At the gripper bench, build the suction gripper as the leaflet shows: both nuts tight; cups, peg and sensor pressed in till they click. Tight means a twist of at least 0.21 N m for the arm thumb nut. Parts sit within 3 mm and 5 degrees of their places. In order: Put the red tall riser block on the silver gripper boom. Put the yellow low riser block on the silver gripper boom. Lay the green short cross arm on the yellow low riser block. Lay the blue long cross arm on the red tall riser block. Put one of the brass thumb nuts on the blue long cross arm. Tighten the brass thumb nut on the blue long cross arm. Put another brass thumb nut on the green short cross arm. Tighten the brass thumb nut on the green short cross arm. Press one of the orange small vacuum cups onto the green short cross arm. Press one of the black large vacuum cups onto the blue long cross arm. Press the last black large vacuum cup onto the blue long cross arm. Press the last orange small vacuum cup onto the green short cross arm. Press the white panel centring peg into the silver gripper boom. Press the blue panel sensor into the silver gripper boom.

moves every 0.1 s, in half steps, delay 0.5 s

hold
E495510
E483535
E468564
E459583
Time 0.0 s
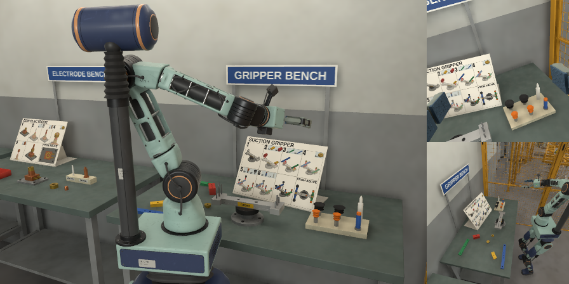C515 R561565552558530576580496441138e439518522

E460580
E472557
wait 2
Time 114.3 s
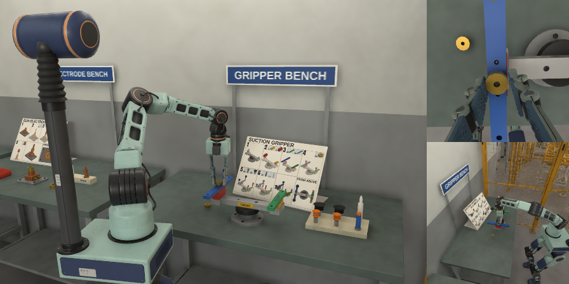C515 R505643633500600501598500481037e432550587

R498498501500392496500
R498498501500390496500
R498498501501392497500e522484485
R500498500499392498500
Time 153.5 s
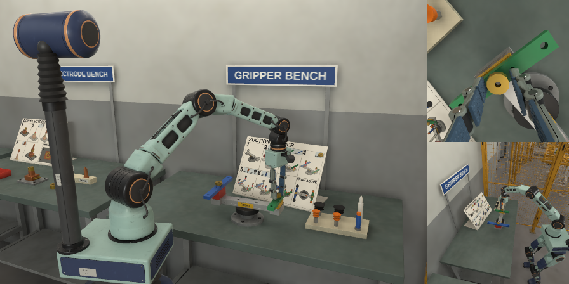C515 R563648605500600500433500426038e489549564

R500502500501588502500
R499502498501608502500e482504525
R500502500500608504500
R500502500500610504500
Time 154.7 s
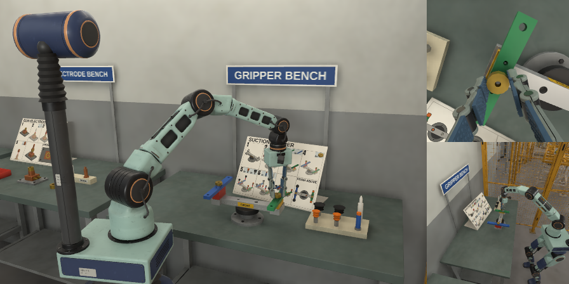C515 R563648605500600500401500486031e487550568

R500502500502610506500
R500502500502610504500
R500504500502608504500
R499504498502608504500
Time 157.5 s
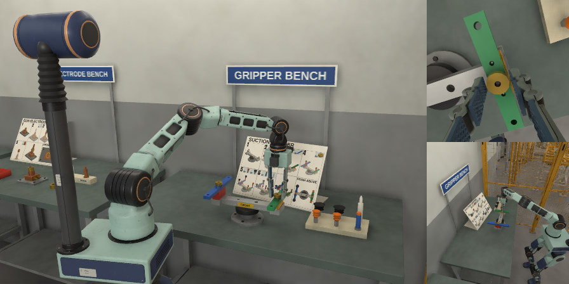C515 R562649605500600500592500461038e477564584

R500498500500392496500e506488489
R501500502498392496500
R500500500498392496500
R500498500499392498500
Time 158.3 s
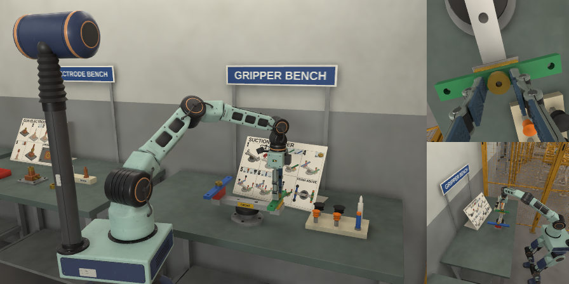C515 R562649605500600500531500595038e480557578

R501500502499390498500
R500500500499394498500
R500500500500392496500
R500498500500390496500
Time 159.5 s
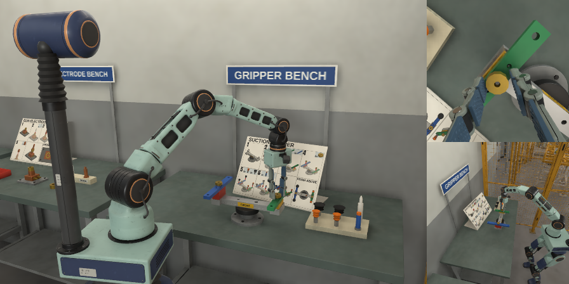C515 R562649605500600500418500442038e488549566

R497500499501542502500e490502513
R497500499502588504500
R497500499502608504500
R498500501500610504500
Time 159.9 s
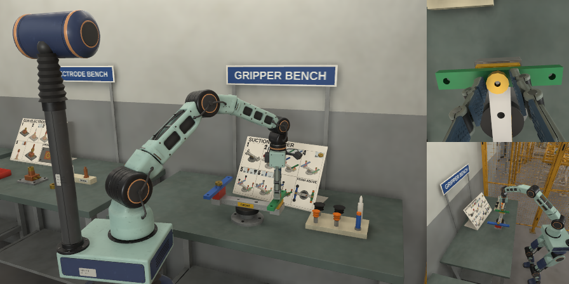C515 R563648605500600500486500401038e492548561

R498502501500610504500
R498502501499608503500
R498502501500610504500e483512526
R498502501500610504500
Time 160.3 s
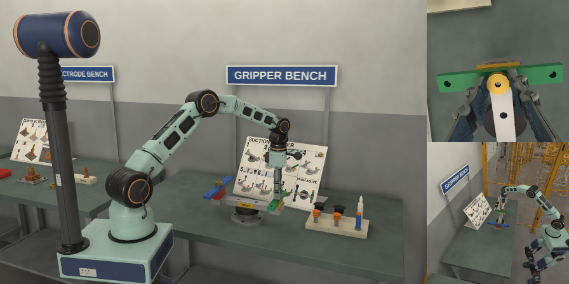C515 R563648605500600500473500404031e490548562

R498502501500608504500
R501502502500608504500
R501502502502610506500
R501502502502612506500
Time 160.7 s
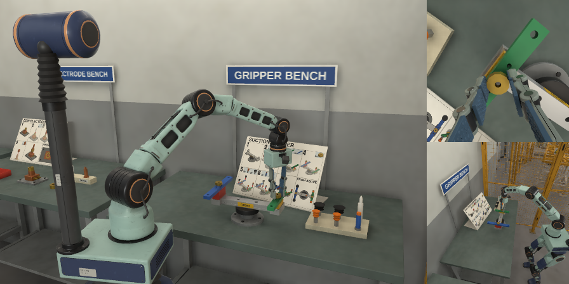C515 R563648605501600500406501465031e487549567

R501502502502610504500e489516522
R502502499502610504500
R502502499502610504500
R502502499502610504500
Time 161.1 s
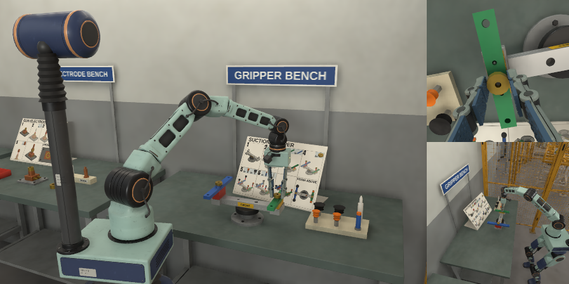C515 R562648605501600500411501546031e484552572

R502502499502610504500e490518517
R502502499503610503500
R501502497501608502500
R501502497501610502500
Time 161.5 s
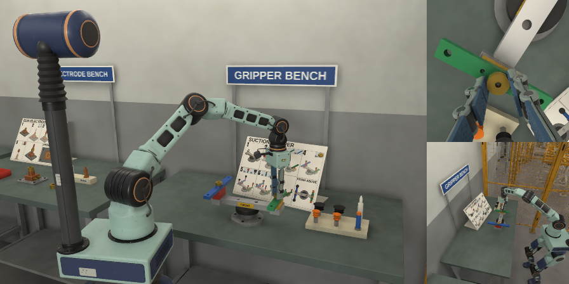C515 R562648605500600500475500597031e482555576

R501502497501610502500e490518517
R501504497502610504500
R501504497500610504500
R500504496500608504500
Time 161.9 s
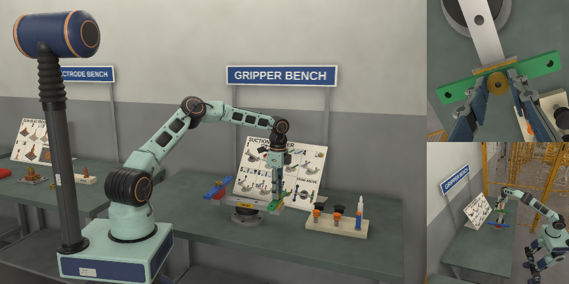C515 R562648605499600500555500584031e480559580

R498502496500608504500e493522516
R498502496500604504500
R499502498499564503500
R499502498499522503500
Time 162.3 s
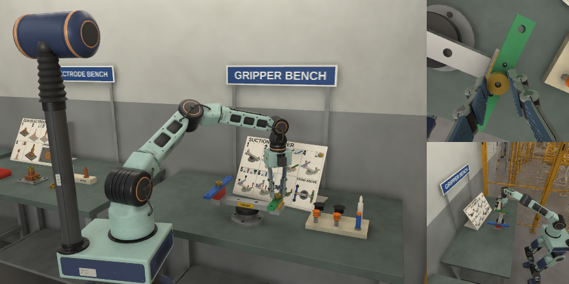C515 R562648606500600501599500515031e478562583

hold
hold
R498502496501498502510
R498502496501488502507
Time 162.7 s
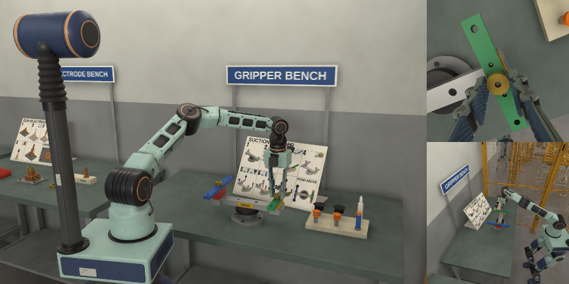C515 R562648606501600501579500439031e476566586

R500500500500452500500
R501500502498412496500
R500500500498392496500
R500498500499392498500e506488489
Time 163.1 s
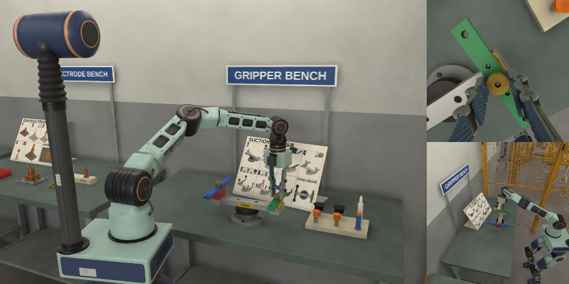C515 R562648606501600500572500431031e476566586

R502498499501392497500
R500500500500394496500
R498500501498392496500
R500498500498392496500
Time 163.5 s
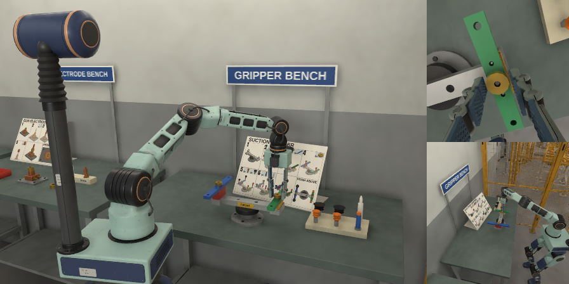C515 R562649605500600500592500461038e477564584

R500500500499390498500e509486485
R500500500501392497500
R501500502500390496500
R500498500498392496500e507488486
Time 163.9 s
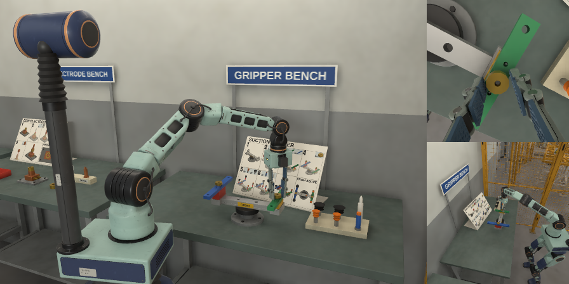C515 R562649605500600500591500542038e478561582

R500498500498392496500
R500500500499392498500
R500500500499390498500
R500500500500390496500
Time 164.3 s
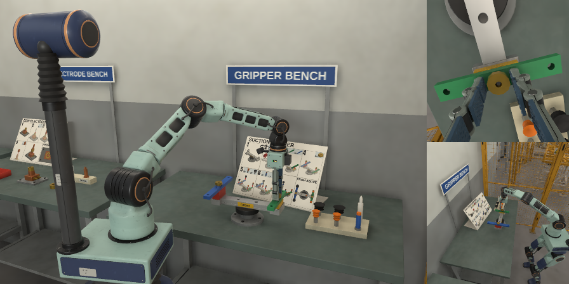C515 R562649605500600500530500595038e480557578

R500498500500392496500e508488484
R499498498498392496500
R500500500498390496500
R500498500499392498500
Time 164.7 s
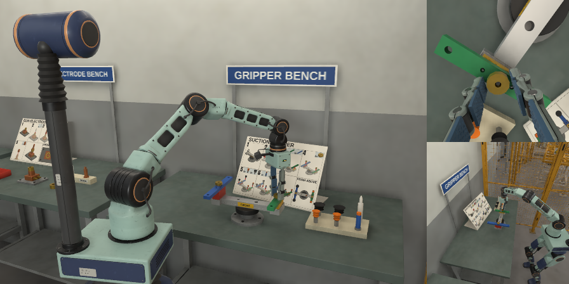C515 R562649605500600500451500587038e483554574

R500498500499390498500
R500500500500390496500e511492485
R500500500500392496500
R500500500498390496500
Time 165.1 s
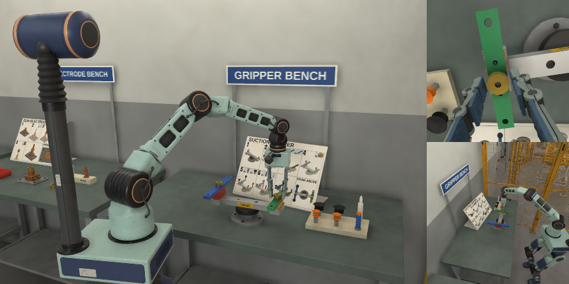C515 R562649605500600500402500522038e485551570

R500500500499390498500
R500500500499400498482
R500498500501436497500
R500498500502482499500
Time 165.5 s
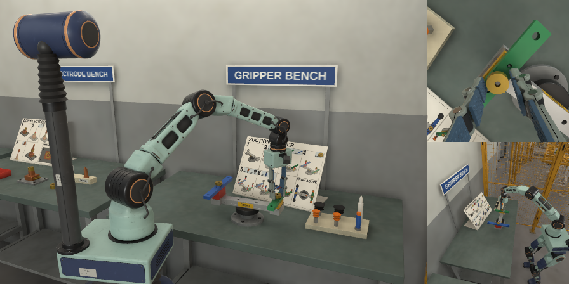C515 R563649605500600500418500443038e488549566

R500500500501542502500
R500500500499588503500
R500500500499608503500e482504525
R500500500502612504500
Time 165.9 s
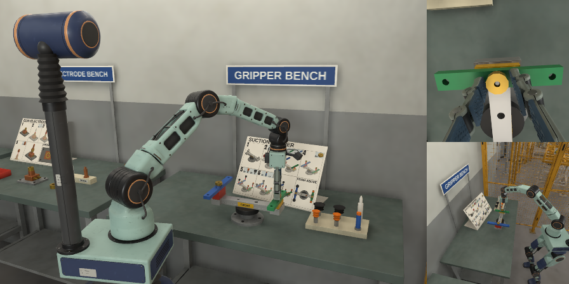C515 R563649605500600500485500401036e491548561

R500500500502610504500
R500500500500610504500
R500502500500610504500e482512525
R500500500499608503500
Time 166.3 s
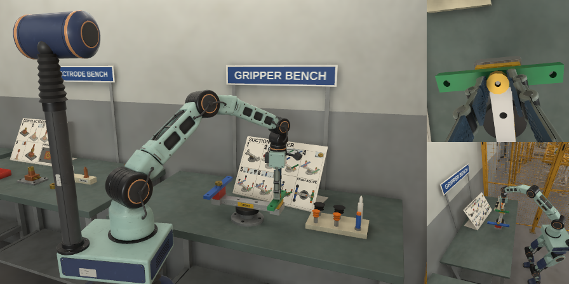C515 R563649605500600500473500404030e491549562

R500500500499608503500
R500500500500610504500
R500500500500610504500
R500502500502610506500
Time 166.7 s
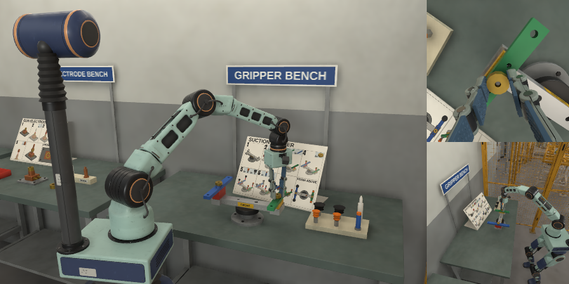C515 R563649605500600501406500466030e488550567

R500502500502608506500e490518519
R500502500502612506500
R500502500502610504500
R502502499502610504500
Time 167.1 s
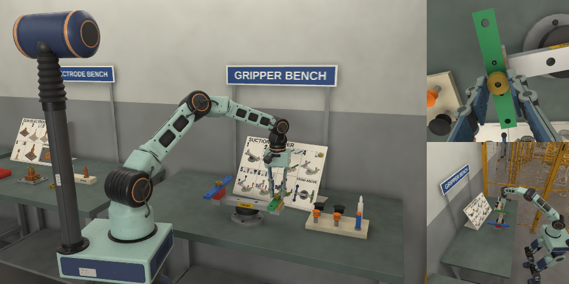C515 R562649605501600500411501546029e484552572

R501502497502610504500
R501502497502608504500e490516517
R501502497502610504500
R501502497502610504500
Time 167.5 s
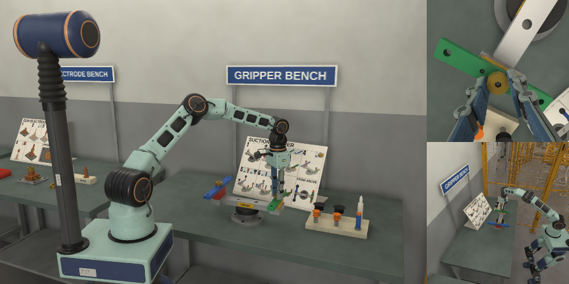C515 R562649605500600500475500597029e482555576

R499502498502612504500
R499502498502608504500e492522516
R499502498500608504500
R499502498500610504500
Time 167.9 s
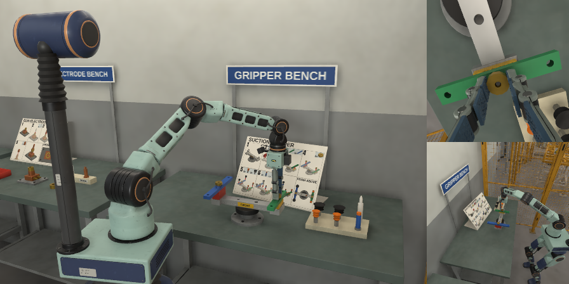C515 R562649605500600500546500589029e480559580

R499502498500610504500
R499502498500602506500
R499502498500562504500
R499502498502522504500
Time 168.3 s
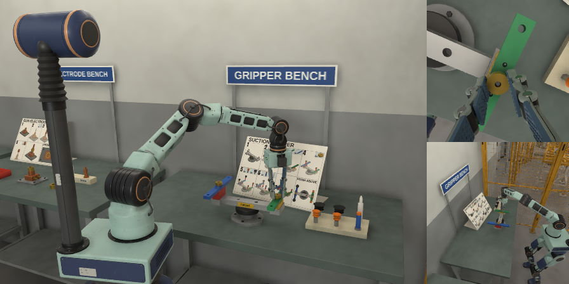C515 R562649606500600501599500515029e478562583

R499502498501504502500
hold
R499502498501498502510
R499502498501498502509
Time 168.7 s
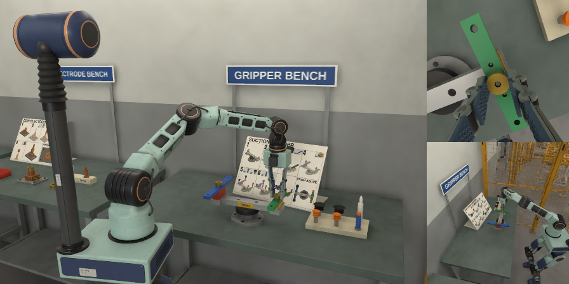C515 R562649606501600500579499439029e476566585

R500500500500490500500e503502501
R500500500500454500500e502500499
R500500500499416498500
R502500499498400496500
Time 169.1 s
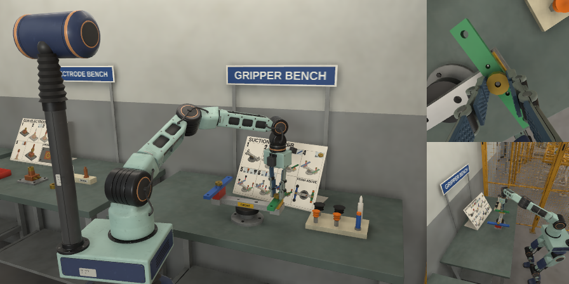C515 R562649606501600500572499431029e476566586

R501498502501398497500
R498500501499398498500
R500500500498398496500e504486490
R498500501501400497500
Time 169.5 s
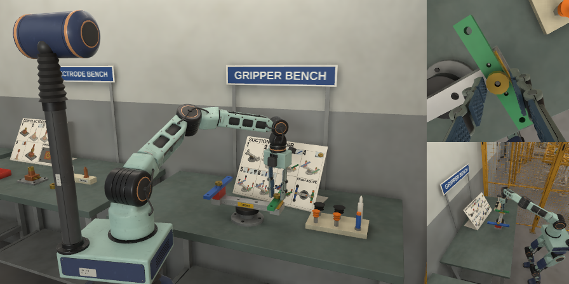C515 R562649605500600500582500443038e477566586

R500500500501398497500
R502498499498400496500e506488489
R500498500498398496500
R498500501499398498500
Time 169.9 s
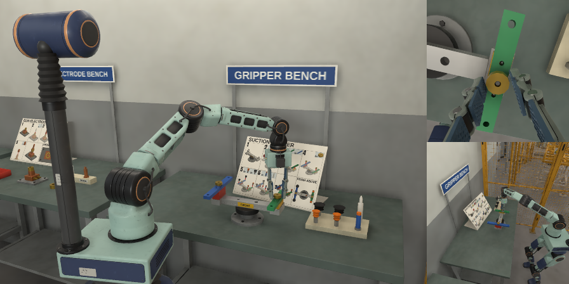C515 R562649605500600500599500517038e478562583

R499500498499398498500
R500498500501400497500
R501500502501400497500e508490488
R500500500498396496500
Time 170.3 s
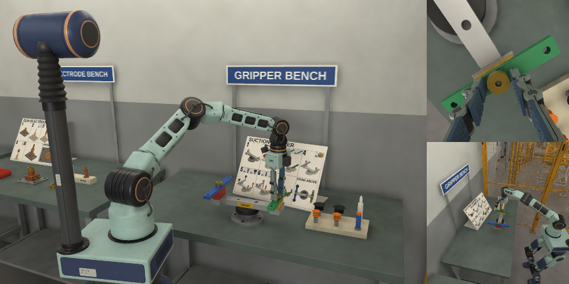C515 R562649605500600500559500581038e480559580

R500500500498398496500
R500498500500398496500
R500498500501398497500
R500498500499398498500
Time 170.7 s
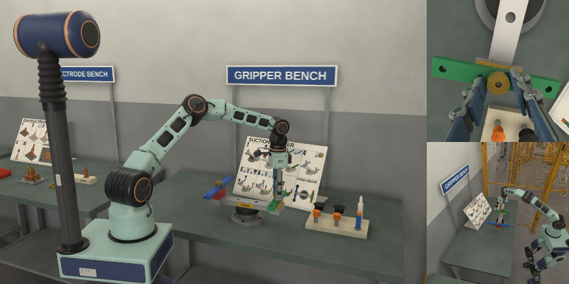C515 R562649605500600500486500599038e482555576

R500500500498406496482
R500500500499440498500
R500500500500484500500
R500502500501542502500e490508513
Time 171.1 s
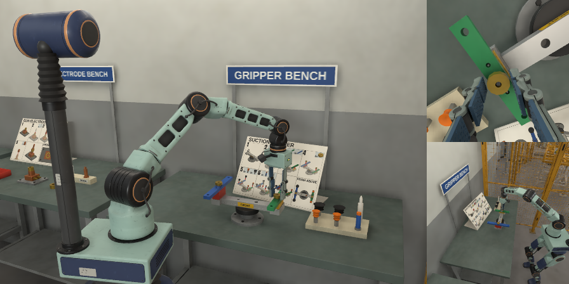C515 R562649605500600500426500568038e484553573

R500502500501588502500
R500502500500608504500
R500502500500610504500
R500502500502610504500
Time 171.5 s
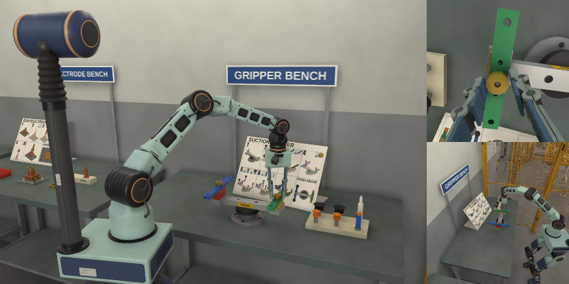C515 R562649605500600500400500500030e486551569

R500502500502610506500
R502502499502608506500e493520520
R502502499502610506500
R502502499502610504500
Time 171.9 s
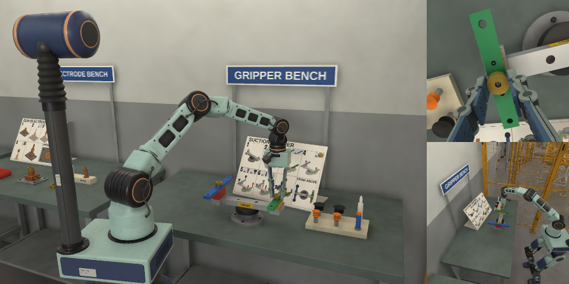C515 R562649605501600500414500550029e484552572

R502504499502610504500
R501504497501608502500
R501504497501612502500e488518518
R501504497502610504500
